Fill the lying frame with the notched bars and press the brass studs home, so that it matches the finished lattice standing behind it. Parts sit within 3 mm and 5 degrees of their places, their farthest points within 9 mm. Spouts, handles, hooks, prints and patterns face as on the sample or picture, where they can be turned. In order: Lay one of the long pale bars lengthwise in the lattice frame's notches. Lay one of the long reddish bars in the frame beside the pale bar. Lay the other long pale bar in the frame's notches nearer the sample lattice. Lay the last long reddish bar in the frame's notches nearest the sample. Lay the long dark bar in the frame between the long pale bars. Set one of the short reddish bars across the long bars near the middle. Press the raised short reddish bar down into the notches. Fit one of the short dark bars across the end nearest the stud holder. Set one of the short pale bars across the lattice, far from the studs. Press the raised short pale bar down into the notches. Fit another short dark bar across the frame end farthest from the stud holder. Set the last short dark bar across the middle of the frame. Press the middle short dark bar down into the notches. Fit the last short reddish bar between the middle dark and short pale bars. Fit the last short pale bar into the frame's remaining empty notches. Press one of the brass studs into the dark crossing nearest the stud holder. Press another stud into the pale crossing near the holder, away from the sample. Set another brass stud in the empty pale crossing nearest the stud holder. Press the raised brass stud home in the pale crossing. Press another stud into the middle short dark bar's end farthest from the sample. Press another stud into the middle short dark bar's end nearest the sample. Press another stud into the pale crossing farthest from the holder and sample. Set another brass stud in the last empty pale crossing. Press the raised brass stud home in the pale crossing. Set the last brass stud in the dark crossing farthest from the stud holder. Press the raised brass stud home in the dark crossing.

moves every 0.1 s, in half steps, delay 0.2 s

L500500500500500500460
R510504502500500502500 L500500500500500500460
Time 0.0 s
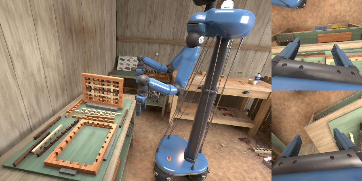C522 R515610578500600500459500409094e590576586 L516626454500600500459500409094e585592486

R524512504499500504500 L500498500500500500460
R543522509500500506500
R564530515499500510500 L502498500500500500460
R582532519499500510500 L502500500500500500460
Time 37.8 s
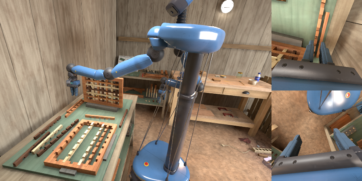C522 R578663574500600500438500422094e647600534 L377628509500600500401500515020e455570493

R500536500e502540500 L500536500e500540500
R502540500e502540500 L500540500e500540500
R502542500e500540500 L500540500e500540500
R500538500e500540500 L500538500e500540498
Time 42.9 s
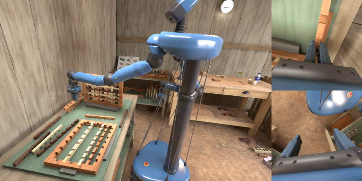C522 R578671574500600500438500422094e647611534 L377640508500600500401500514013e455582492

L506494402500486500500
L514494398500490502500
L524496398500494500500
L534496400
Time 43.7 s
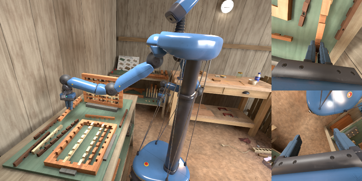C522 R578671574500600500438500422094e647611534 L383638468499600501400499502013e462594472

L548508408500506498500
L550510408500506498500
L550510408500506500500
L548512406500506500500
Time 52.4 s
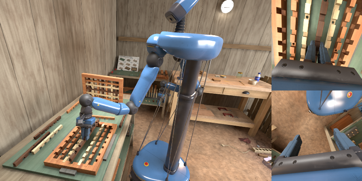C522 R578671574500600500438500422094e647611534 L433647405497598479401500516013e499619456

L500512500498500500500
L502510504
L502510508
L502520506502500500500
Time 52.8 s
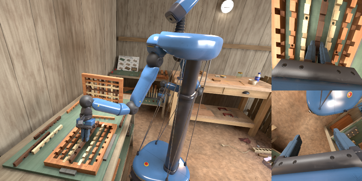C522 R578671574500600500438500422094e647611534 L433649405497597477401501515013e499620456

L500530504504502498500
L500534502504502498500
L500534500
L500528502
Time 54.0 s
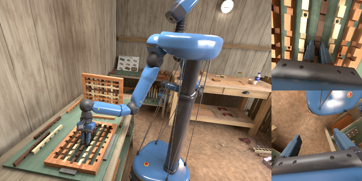C522 R578671574500600500438500422094e647611534 L433655405498598479401501516024e501620457

L500482500
L498464502
L494452508504500504500
L486448520506502506503
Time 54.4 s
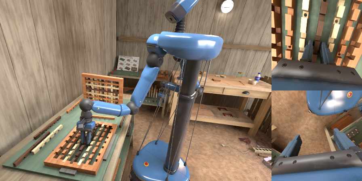C522 R578671574500600500438500422094e647611534 L433653405498598479401501516024e500620457

L470460544508502508500
L452474570510502508500
L444486586510502508500
L444494592510502506503
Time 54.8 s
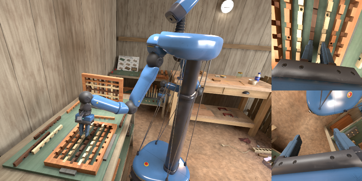C522 R578671574500600500438500422094e647611534 L428643412492598484401495516024e497619456

L444496592512502506500
L446494592512502506500
L448494594512502504500
L448494596512502504500
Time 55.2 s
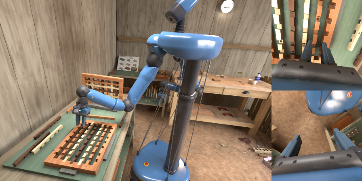C522 R578671574500600500438500422094e647611534 L416641432487599492402489517027e492617461

L448494596512502504500
L450494596512502502500
L450496596512502502500
L450496596514502504500
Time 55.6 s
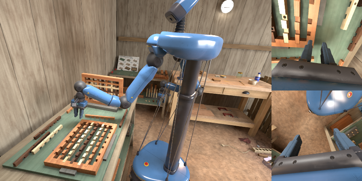C522 R578671574500600500438500422094e647611534 L405640453485599500403485518027e486615466

L450498596514502504500
L450500596514502504500
L450502596514502504500
L448502596514502504500
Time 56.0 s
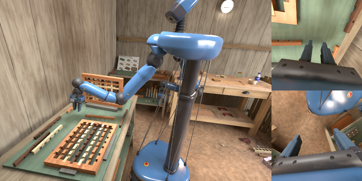C522 R578671574500600500438500422094e647611534 L393640475483598510403482517027e479610472

L448506594514502504500
L450510594516502504500
L454514590514502504500
L458516580512500504500
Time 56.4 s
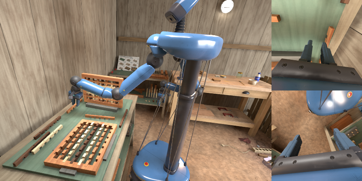C522 R578671574500600500438500422094e647611534 L382641496482596521404478517027e472604479

L468514562510500504500
L478510540
L488504518504500502500
hold
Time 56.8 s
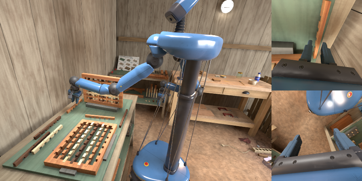C522 R578671574500600500438500422094e647611534 L374644512480594529404475515027e465598485

hold
hold
L498508492498498500500
L494516488498496500500
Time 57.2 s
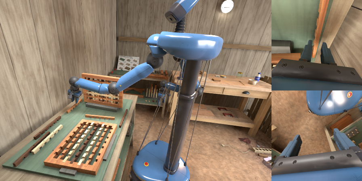C522 R578671574500600500438500422094e647611534 L373645513479593530405474515027e464596486

L492522492
L492524496
L492526500
L494526502
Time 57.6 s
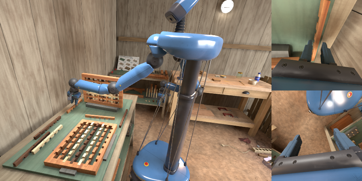C522 R578671574500600500438500422094e647611534 L372649512479593529404474513027e464596485

L494526502
L494522500
L496512500
hold
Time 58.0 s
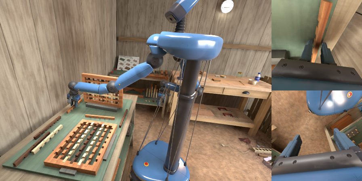C522 R578671574500600500438500422094e647611534 L370655512479593529404474514027e462593485

L500500500
L500500500500500500473
hold
hold
hold
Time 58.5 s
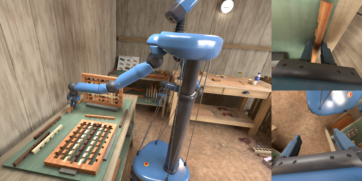C522 R578671574500600500438500422094e647611534 L370656512479593529404474513027e461592485

hold
hold
hold
hold
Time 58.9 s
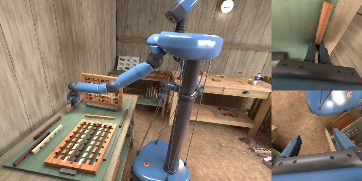C522 R578671574500600500438500422094e647611534 L370656512479593529404474513013e461592485

L502484500
L504466498502498500500
L506454496502494498500
L508448492500486496500
L518452476500476494500
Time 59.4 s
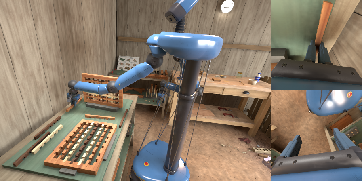C522 R578671574500600500438500422094e647611534 L370651512478593529404474512013e462594485

L532462460502470492500
L544474440502466492500
L554482426502466492500
L560488418504466492500
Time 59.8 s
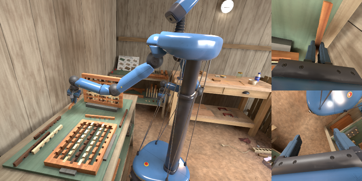C522 R578671574500600500438500422094e647611534 L375641505477594525403478494013e466599483

L562492416504468492500
L564496416502468492500
L564498416502468494500
L562498416502466494500
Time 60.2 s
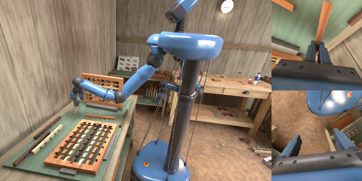C522 R578671574500600500438500422094e647611534 L389639487476595522406484469013e477609477

L562500416502466494500
L560502418502466494500
L558504422502464494500
L556504424504464494500
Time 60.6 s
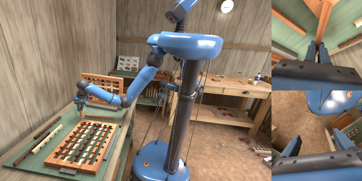C522 R578671574500600500438500422094e647611534 L402639469475595517417488445013e487616470

L554504426504466496500
L554506426502466496500
L556508426502464496500
L556508428502464496500
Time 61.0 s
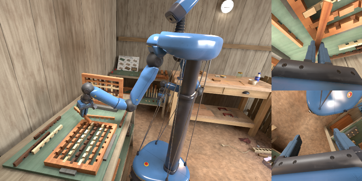C522 R578671574500600500438500422094e647611534 L415640452474596513434493425013e496620466

L554510428504464496500
L556512426504464496500
L556514426502466496500
L554516432502468496500
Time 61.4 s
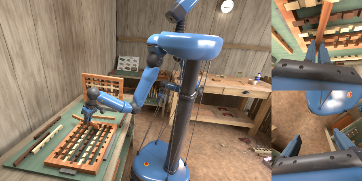C522 R578671574500600500438500422094e647611534 L427642436474596509457497410013e504623463

L548516438502470498500
L538512452502476498500
L526508468502484498500
L512506486
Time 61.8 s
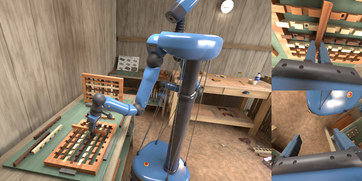C522 R578671574500600500438500422094e647611534 L438645422474597504480499402013e511624461

L504502496500498500500
hold
hold
L498500502500500502500
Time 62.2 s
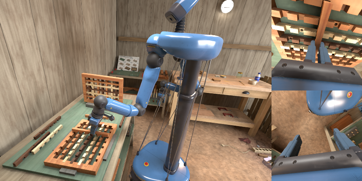C522 R578671574500600500438500422094e647611534 L441646419475597504485500401013e512625460

L496502500500500504500
L496504500502500506500
L498504500502498506500
L500506500
L500510500
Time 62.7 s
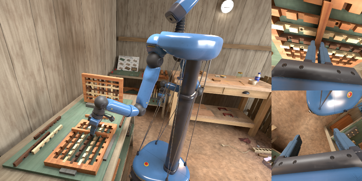C522 R578671574500600500438500422094e647611534 L440647419472596505485500401013e513625460

L504510500
L508508500
L506508500500500496500
L502508500498500492500
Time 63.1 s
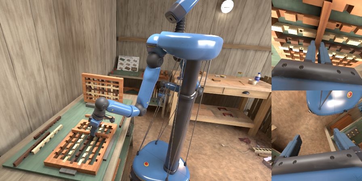C522 R578671574500600500438500422094e647611534 L440649419471596504486500401013e514625461

hold
L500502500500500498500
hold
hold
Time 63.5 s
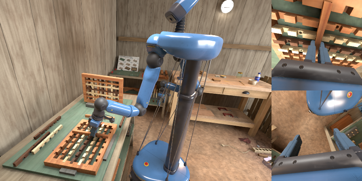C522 R578671574500600500438500422094e647611534 L441650419474597504485500401013e514625461

L500502500500500498511
L500504500
hold
hold
hold
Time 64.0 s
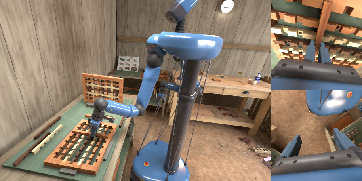C522 R578671574500600500438500422094e647611534 L441650419475597504485500401022e513625461

L500494500
L500478502
L494464504
L478474520
L466494532
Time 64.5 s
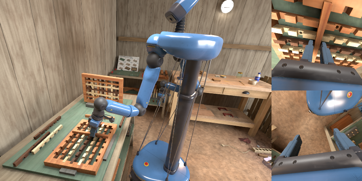C522 R578671574500600500438500422094e647611534 L441648419475597504485500401024e513625461

L476508524
L492516508
L500520500
L502524498
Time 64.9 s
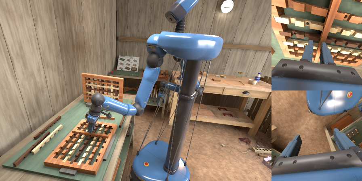C522 R578671574500600500438500422094e647611534 L435646424475597504485500401024e510624461

L500526498
L500524500
L500520500
hold
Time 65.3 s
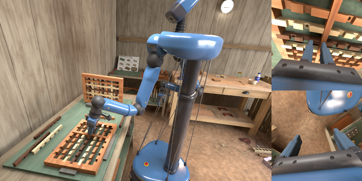C522 R578671574500600500438500422094e647611534 L435650424475597504485500401024e511625462

hold
L500498500
L500480500
L500466498
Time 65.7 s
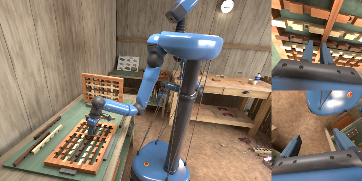C522 R578672574500600500438500422094e647611534 L435651424475597503485499401024e512625462

L502462500
L502474500
hold
L500500500
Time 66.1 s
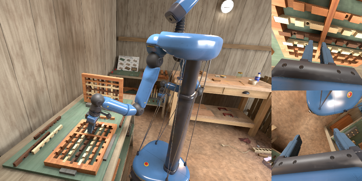C522 R578671574500600500438500422094e647611534 L435645424475597504485500401024e510624461

hold
hold
B499503500
B496508500
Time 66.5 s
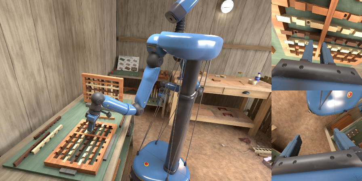C522 R578671574500600500438500422094e647611534 L436644424475597504485500401024e509624460

B492514500
B489518500
B487523500
B484527500
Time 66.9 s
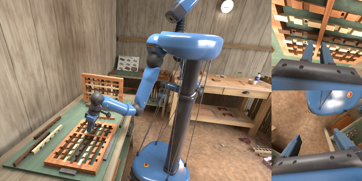C522 R577672571500600500438500422094e646611530 L435644421475597503485500401024e509624457

B482531500
B480534500
B479537500
B478539499
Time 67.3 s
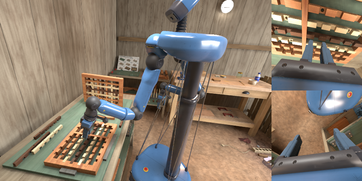C522 R575672557500600500438500422094e644611517 L433644407475597504485500401024e507624444

B478539499
B477540500
B477540500
B477539500
